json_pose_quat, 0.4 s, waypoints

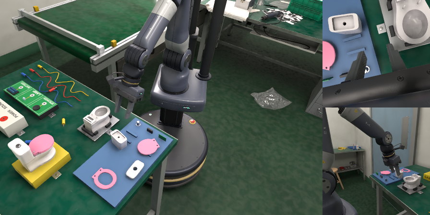R 427 -160 884, 36 -17 -92, -43 -90 0, 42. Base. Camera 1012 57 1513, -71 -8 -69, -17 98 6
{"arm": {"position": [0.427, -0.160, 0.884], "rotation": [0.046, 0.955, -0.213, 0.200], "gripper": 0.042}, "base": [0.000, 0.000, 0.000]}

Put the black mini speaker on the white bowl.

{"arm": {"position": [0.430, -0.045, 0.854], "rotation": [0.046, 0.958, -0.212, 0.190]}, "base": [0.000, 0.000, 0.001]}
